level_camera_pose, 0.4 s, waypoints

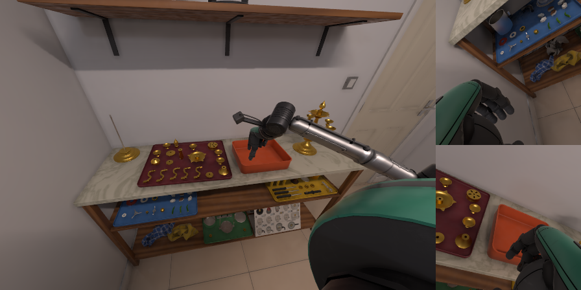R 128 335 449, -13 99 3, 10 -2 99, 29, tips 15 17 125, 15 77 125, 6 43 74, -10 41 66, -21 39 60. L -324 617 34, -2 100 -5, 42 -3 -91, 39, tips 15 -20 124, 21 -74 125, 4 -74 126, -12 -75 122, -28 -76 109. Base. Head -28 33. Camera 604, 1 56 83, 100 -1 0
R532584362487599503510498599029t500500500i500500500m500500500r500500500l500500500 L419654259498600495542497409039t500500500i500500500m500500500r500500500l500500500 B500500500 E500500

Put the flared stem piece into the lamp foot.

R521612382481597515551497586029
